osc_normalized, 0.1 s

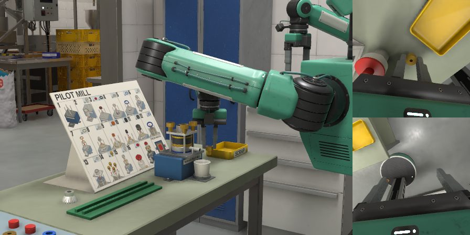R 418 -285 304, 0 0 -100, 0 -100 0, 110. L 526 77 56, 0 0 -100, -79 -61 0, 23. Camera -549 1366 440, 68 -71 -17, -72 -69 0

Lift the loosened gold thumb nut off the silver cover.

[0.000, 0.000, 0.000, 0.000, 0.000, 0.000, -1.00, -0.001, -0.001, -0.007, 0.002, 0.002, -0.014, 1.00]
